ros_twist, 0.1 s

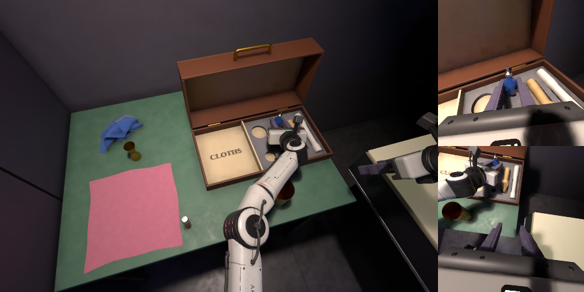R 518 -158 1021, 37 9 -93, 24 -97 0, 50. L 813 29 864, 87 -2 -50, -2 -100 1, 32. Base. Camera 253 280 1584, 53 -1 -85, -3 -100 -1

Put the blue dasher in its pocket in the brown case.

right_twist: {linear: {x: 0.000, y: 0.000, z: 0.000}, angular: {x: 0.00, y: 0.00, z: 0.00}}
right_gripper: {position: 0.050}
left_twist: {linear: {x: 0.000, y: 0.000, z: 0.000}, angular: {x: 0.00, y: 0.00, z: 0.00}}
left_gripper: {position: 0.047}
cmd_vel: {linear: {x: 0.000, y: 0.000}, angular: {z: 0.00}}
